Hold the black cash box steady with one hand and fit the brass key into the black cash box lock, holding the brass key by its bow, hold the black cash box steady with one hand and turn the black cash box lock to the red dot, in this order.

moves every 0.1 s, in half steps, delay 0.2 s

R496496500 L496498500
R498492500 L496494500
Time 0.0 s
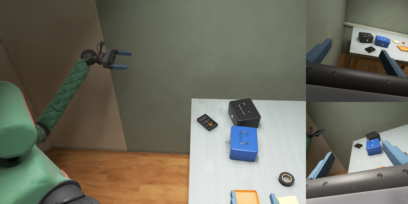C543 R563717369505507600599511494110e482776238 L453728575599508487487503401110e321800518

R498484498e506484501 L498484500e504488502
R496472498e504470502 L498472498e504474500
R496458500e504458502 L496460498e504462500
R496450500e508452501 L496452500e504456502
R498442500e512448499 L496444500e507450505
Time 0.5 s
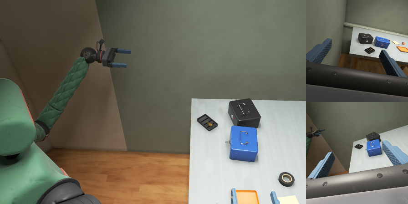C543 R563713369505507600599511494110e483773238 L453724574599508487487503401110e321797518

R498446500e510448499 L498446500e505452506
R496450500e508450499 L498450500e504454504
R496456498e506456501 L496458500e504460502
R496456498e506458501 L496460500e504462500
R498454500e506456501 L496456500e504460500
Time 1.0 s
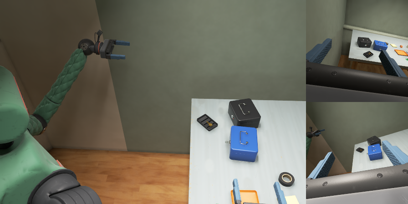C543 R563700369505507600599511494110e483761238 L453711575599508487487503401110e321784519

R496456500e506454501 L496456498e504458500
R496456500e506454499 L496456498e504458500
R496454498e506454499 L498456500e504458502
R496456498e506454501 L498458500e506458501
R498454500e506454501 L496456500e504458502
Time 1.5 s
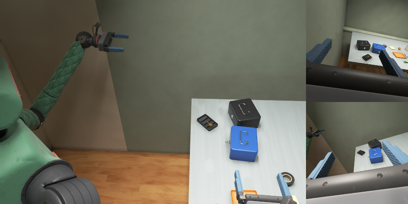C543 R563689369505507600599511494110e483750238 L453700574599508487487503401110e321773518

R498456500e506454501 L496456500e504458500
R496458500e504454502 L496458500e504458500
R496462500e500456500 L496464498e504460496
R496474498e502468502 L496476498e504474496
Le506488499
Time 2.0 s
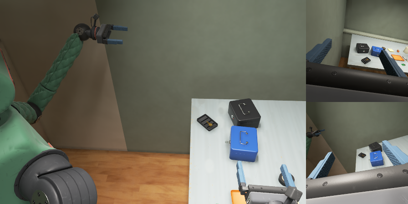C543 R563678369505507600599511494110e483739238 L453689575599508487487503401110e321762518

hold
hold
hold
R496494500 L496496500
R494496503500500500460 L498496498500500500460
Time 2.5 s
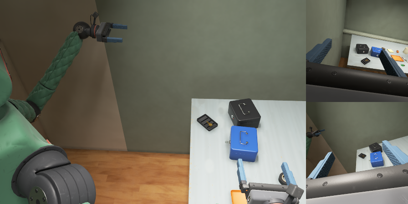C543 R564676369505507600599511494110e482735238 L453688575599508487487503401110e321759517

R494510519500498498460 L507502489502504500460
R492524541498496496460 L520510478506508501460
R493540565497492494460 L537520466510512503460
R491550581495490494460 L546522457514514502460
R489556588495488494467 L549524452516518502460
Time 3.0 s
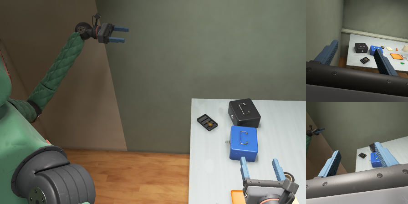C543 R563680374503508600599510496067e484735239 L456689571598509484483505402072e322759518

R487554588493488493500 L547520453519520504469
R485554588493488491500 L545520453519520504500
R485552588493488491500 L545520453518520502500
R487552588491488491500 L543520455520522500500
R489554590491488491500e586452537 L545520455522524500500
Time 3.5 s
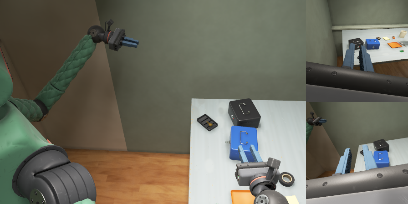C543 R561695398493513599600503507027e498731244 L470696559594516469467520408013e331759519

R489554588491488489500e585452541 L545518455522524500500
R489552586491488489500e583454545 L545518455520522500500
R488546578489490489500e583446545 L540516460520522498500
R489540568489492491500e574458548 L532514464518520498500
R489538564491492491500e557496560 L530512465518518498500
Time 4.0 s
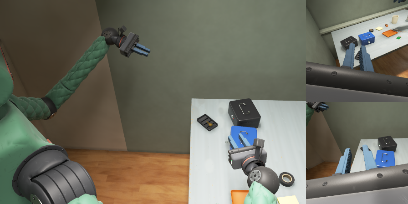C543 R559710422483522596598496518027e517722253 L483702547586523454449537422013e342758521

R489540566491492491500e535552581 L533512466518518496500
R491542569489492491500e526576594 L535514466518520496500
R490546577487490491500e531564599 L538516462520522496500
R491550583487490489500 L542518459521524494500
R491552585485490488500 L544518457523526493500
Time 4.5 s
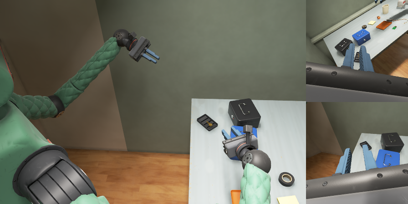C543 R557723440478532592596490526027e529725269 L493706538577529443437550440013e352756522

R489554588483490488500 L545520455523526493500
R491554585483490490500 L544518457523524491500
R489554584481492490500 L543520455523526491500
R491556583481492488500 L543520455523526489500
R491554581481492488500 L544522457523526489500
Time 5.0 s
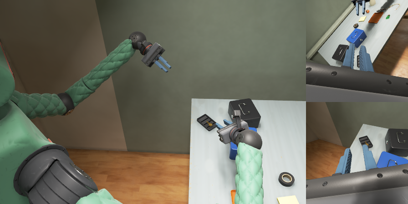C543 R556738464473547584591486538027e538735295 L506713526565537434430564468013e366754523

R491558583479492490500 L545522455525526489500
R493556581477492490500 L544522457523524489500
R492558579475492493500 L543524455523526489500
R490560579475494493500 L545528453523526489500
R492562577473494493500 L545528453523526489500
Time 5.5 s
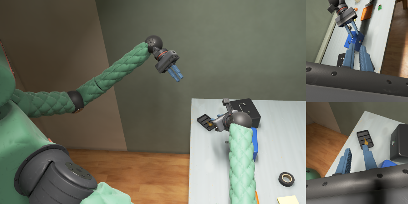C543 R554754486471565571587486548027e543740322 L519719515552546429433575500013e380750522

R492564577473494493500 L545532451523526489500
R494566573471494493500 L545536451521526488500
R491570567471494495500 L545540449521526488500
R492564555475496497500 L539542452519524490500
R494558541484498498500 L534540456517518492500
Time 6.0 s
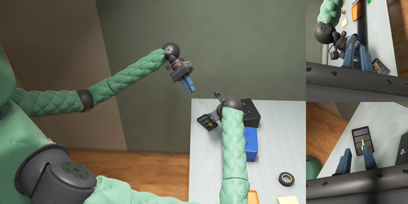C543 R553771504471580553583494555027e544741352 L531728503541555427443578528013e394747519

R496542523492500497500 L520532466510510495500
R495528509 L511524475
R498514502 L503514488
L500502496
hold
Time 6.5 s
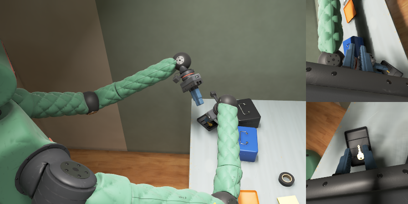C543 R552786514471587541582500557027e540741367 L539739492534561429453577544013e401747515

R496496500
hold
hold
L496494498
R496492498 L494492499
Re502494516
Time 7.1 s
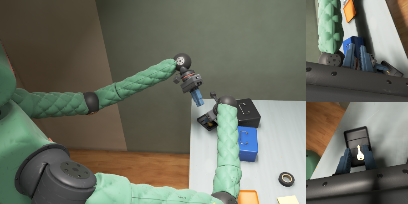C543 R552786514472587541582500557027e540742368 L539739492534561429453577543013e402747514

hold
hold
hold
R498504500
R500510502
R500516502
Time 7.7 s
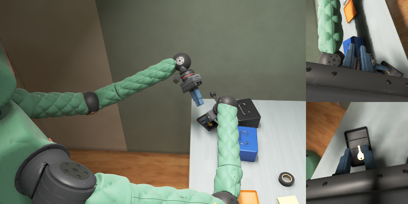C543 R552785514472587541582500557027e541741367 L539739492534561429453577543013e401747515

R500518502
R500520500
R498518500
R498514500
R498510498
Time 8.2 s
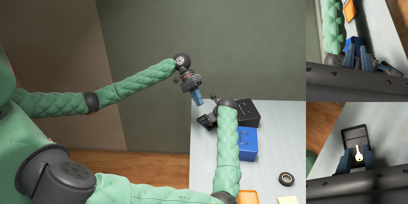C543 R553790515472587541582500557027e540742368 L539739492534561429453577543013e401747515

R500504496
R501498494
hold
hold
R498496500500500500497
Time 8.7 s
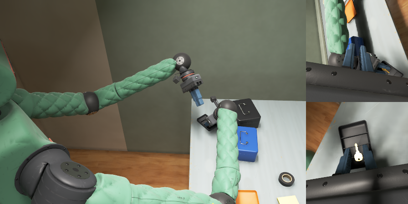C543 R553793514472587541582500557027e539743368 L539739492534561429453577543013e401747515

hold
R498496498500500500497
hold
R498498498500500500497
hold
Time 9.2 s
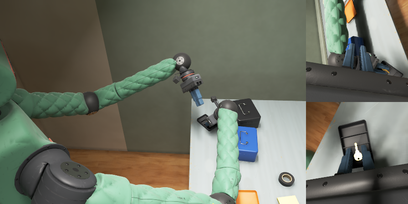C543 R554793514471586541582500557021e539743367 L539739492534561429453577543013e401747515

R496496500500500500497
hold
R498496500
hold
hold
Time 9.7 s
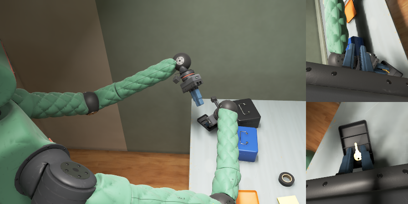C543 R554793514471586541582500557017e539743367 L539739492534561429453577543013e401747515

hold
R496484498
R496472496500498498500
R497462490502492498500 L498498496
R497460486506484497500
R496462482510476497500 L499500494
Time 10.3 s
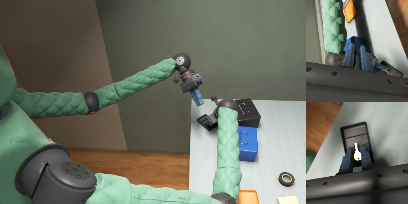C543 R553790513471587541581499558017e540743367 L539739492534561429453577543013e401747515

R492466481512468495500 L499500494
R492470479512464495500 L499502494
R494472479512464495500e508488501 L499502494
R493476477513464495500e508488499 L501504494
R491478477513464495500 L501502494
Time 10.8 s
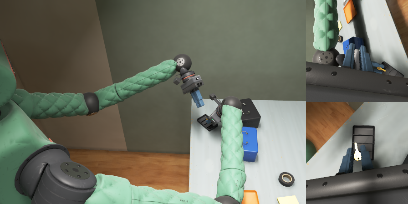C543 R552782508464584540563490577017e542740363 L539740491534561429453577543013e402747514

R491480475512464495500 L499502492
R493480475512464495500 L499502492
R493482475512464497500 L499502494
R493482475514464497500 L501504494
R491482475513464495500 L501506492
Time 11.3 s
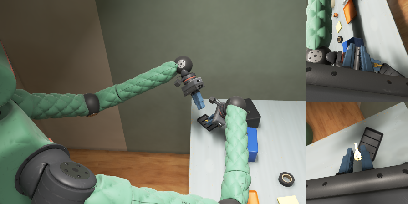C543 R551777502455582537534478591017e545738359 L540741489534561429453577543013e402748513

R491484475513464495500 L501504490
R493484475512466495500 L501504492
R493484475512466495500 L501504492
R493484473512464495500 L501504492
R493486473512464495500 L501504490
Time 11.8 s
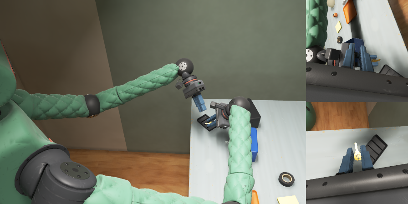C543 R550774496448580531506467594017e546737356 L541743487534561429453577543013e403749512

R493486473513464495500 L501506490
R493486473513464495500 L501506490
R495486470512464495500 L501504490
R495486470512464495500e509486507 L501504490
R495488470512464495500 L503506490
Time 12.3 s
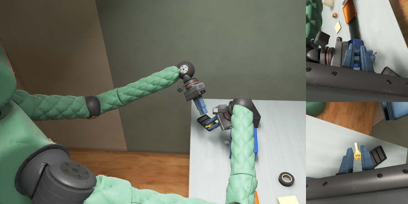C543 R549770488443579522470455584017e547735353 L543745484534561429453577543013e403750510

R495488472512466495500 L503506488
R493486471513464495500 L503506488
R493486469513464495500 L503506488
R495488468512464495500 L504508485
R495490468512466495500 L504510485
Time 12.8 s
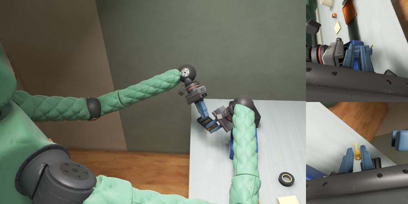C543 R548768480441580512443448564017e549732351 L544748481534561429453577543013e404751509

R495488468512464495500 L504512485
R495488468512464495500 L504512485
R495488468513464495500 L504512483
R494490464513464495500 L506512481
R496490462512464495500 L508514477
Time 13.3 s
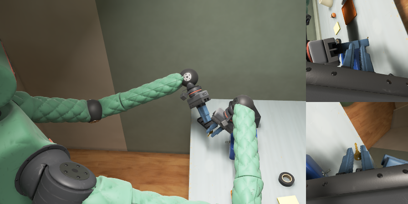C543 R547766472443582502424446536017e551730347 L546751478534561429453577543013e405753506

R496488462512466495500 L507516475
R494488466512470495500 L508516477
R495490470508476495500 L506514481
R496492478506482497500 L504510485
R497494486504488498500 L503508488
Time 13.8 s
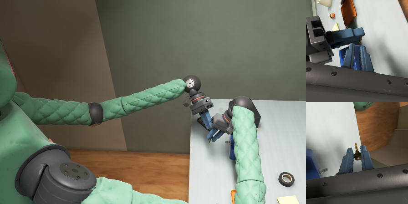C543 R547764463447585496415447507017e552727341 L549756472534561429453577543013e407755503

R497494492502494498500 L501502492
hold
hold
hold
L497500492
L496506482502500500500
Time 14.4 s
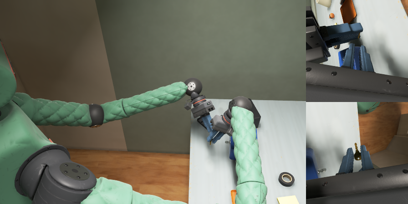C543 R547763459449586493414449497017e553726339 L550758470534561429453577543013e408755501

L495508476
L493508475
L494506479
L495504487500498500500
hold
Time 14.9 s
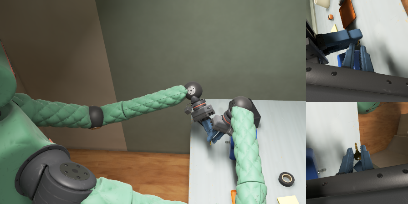C543 R547763459449586493414449497017e553726339 L549761464534562429453576544013e407757499

hold
hold
L498496498500500500487
hold
hold
hold
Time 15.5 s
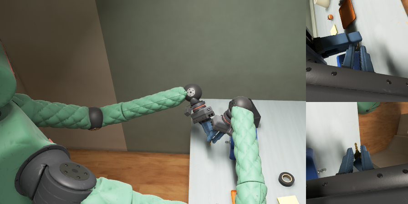C543 R547763459449586493414449497017e553726339 L549761464535562430452576544009e407758499

hold
hold
R496498500500500500517
hold
L498496500
hold
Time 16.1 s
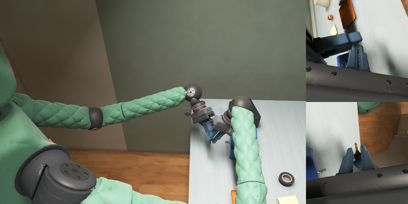C543 R547763459449586493414449497017e553726339 L549761463535562430452576544001e407758499

R504490498
R512478497e511480511
R520468502500502500500e520460514 L498496504500498500500
R529466511498508500500e518460522 L499496510496494500500
R533474523494518501500e510478533 L501496514492486503500
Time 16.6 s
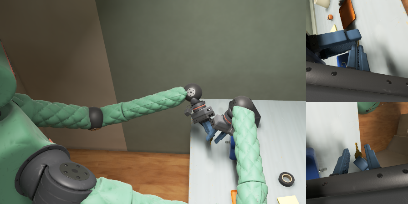C543 R548761459449586493414449497034e554724339 L549761463535562430452576544001e407758499

R533484531490528503500 L504500518488478505500
R530490533488534503500 L506500521485472508500
R525496531488534503500 L507502523483470508500
R524498532488534503500 L507502525481468508500
R523498530488532503500 L507504525481468508500
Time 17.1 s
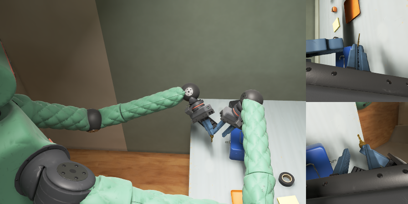C543 R557756465446584497417447516034e557718343 L551762467543558431444577530001e404761497

R521500530488530503500 L507506525481468508500
R519500528488530503500 L507504525483468508500
R519502526488528503500 L507506527483468508500
R519502526490528503500 L507506529483468508500
R517502526490528505500 L507510527481468508500
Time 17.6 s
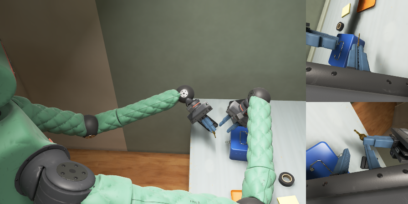C543 R563757473443582504428448545034e556719350 L553764474558550436433574498001e399767493

R517502524488528505500 L509508529483468508500
R519502524488526503500 L509508529483468508500
R517504524488526503500 L507508529481468508500
R517504524488526503500 L507510529481468508500
R517502524490526505500e496496539 L507510529483468508500
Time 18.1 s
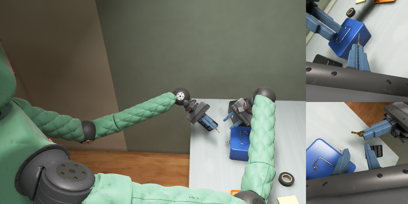C543 R569759480442581510444451567034e555719356 L556766482571546447433566467001e396771488

R517502524490526505497 L507510531483468508500
R516502522488526503500 L507510529483468508500
R516504522488526503496 L507512529483468508500
R516504522488526503497 L507512529483468508500
R516506522488526505500 L507512531483468510500e516504480
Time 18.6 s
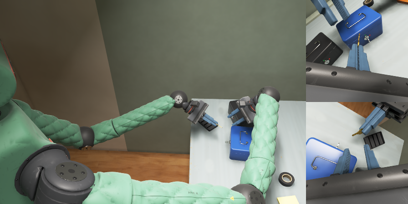C543 R574761486441579516464457583031e555719361 L559770491581544461442553438001e395775481

R516506522488526505497 L507512529483468510500e518502478
R518506522488526505500 L507512529483468508500e521504472
R518504522486528503497 L507514529483468508500e525502467
R516504522486528503500 L507514529483468508500e529500469
R517504524487528505497 L509514529481468508500
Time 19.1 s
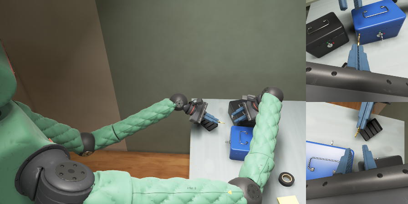C543 R580763493441578521488466593025e554719367 L562774499586546478459536416001e396778474

R518508522487530505500 L507516531483468510500
R519508524487530505497 L509516529483468510500
R519508524485530506500 L509516527483468508500
R519510524485530506497 L511516529483466508500
R520510522484532504500 L513516527483468508500
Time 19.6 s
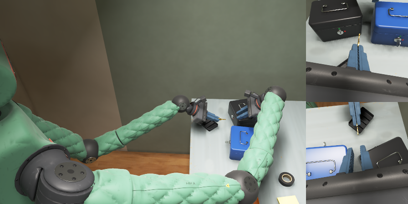C543 R586766499443578526514478597016e553718374 L565779507586551495483519403001e402779464

R518512520482532504497 L513518525483470508500
R516512518485530506500 L512516523487474507500e541480490
R512512515487524505497 L512512517491482507500e531480511
R507512511490518503500 L510510515494488503500e524480520
R505512508494512501497 L511510511
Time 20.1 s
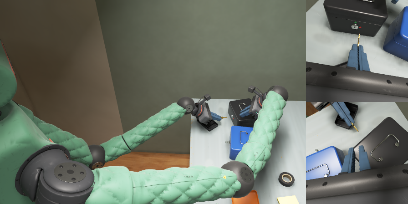C543 R591770505447579530542494591010e551717382 L569785514581558509510502401001e411777455

R502510502 L509508505
L504500500
hold
L498494500
R496496500
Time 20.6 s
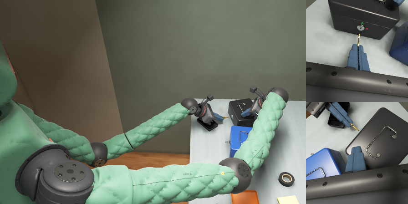C543 R593773507448580531550500586000e550717385 L572788516580559512515500401001e413775457

hold
hold
R496496500 L498496500
hold
L498496500
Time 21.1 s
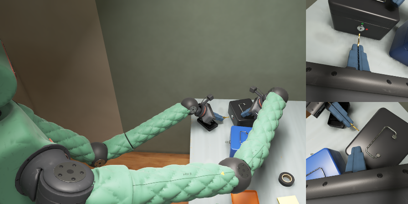C543 R593773507448580531550500586000e550716385 L572788516580559512515500401001e413775457

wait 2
R496500500
R496510500
R496512498
hold
R496504498
hold
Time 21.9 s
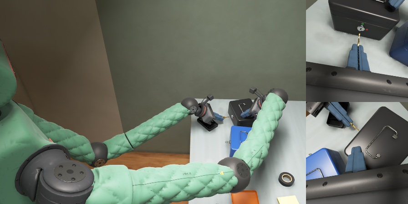C543 R593775507448580531550499586000e549717386 L572788516580559512515500401001e413775457

hold
R496506498 L500496500
R496510498 L504496500
R496514498 L508496499500502500500
R496518498 L508498501
L508500501
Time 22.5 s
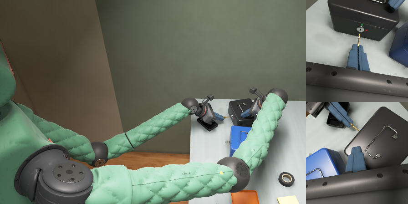C543 R593775507448580531550499586000e549717386 L572788516580559512515500401001e414775457

R496520498 L508500501
L510498501
L508498503
L508496503
L498498500
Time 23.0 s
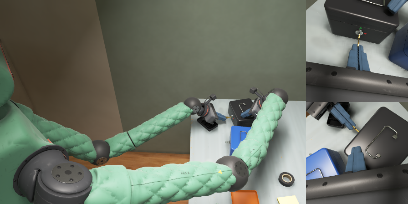C543 R593775507448579531550499586000e549717387 L575788516580559511514500401001e417773458

hold
hold
hold
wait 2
L496494502
L496492502500502500500
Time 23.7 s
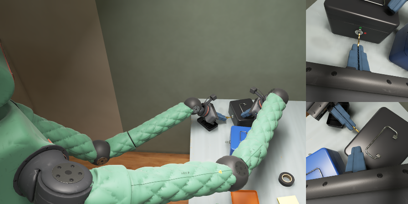C543 R594775507448579531550499586000e549717387 L575788516580559511514500401001e417773458

L496492502
L498494502
L502496502
L506498501
L506498501
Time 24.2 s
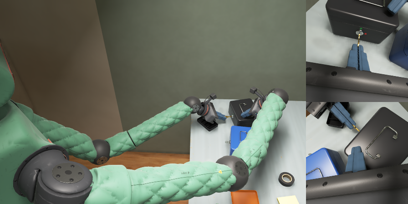C543 R594775507448579531550499586000e549717387 L575787517580559511513500401001e417772458

L508496501
L510494503
L510496503
L508496501500500498500
L506496501
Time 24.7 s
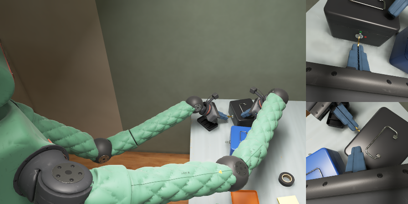C543 R594775507448579531550499586000e549717387 L578788517580560511513500401001e419771459

L506496501
L506496501
L504496502
hold
hold
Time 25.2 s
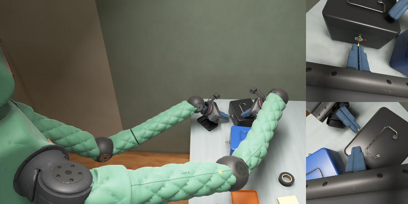C543 R594775507448579531550499586000e549717387 L580788517580559510513500401001e421769459

hold
L498494500
hold
L500494500500500500500
L502494502
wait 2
L500494500
L498494500508500501500
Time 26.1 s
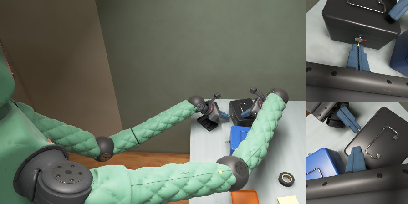C543 R594775507448579531550499586000e549717387 L580788518579560510513500401001e421769460

L496494502516500502500
L496494502525500503500
L496494502532500503500
L496494502535500504500e499498506
L496492502535500504500
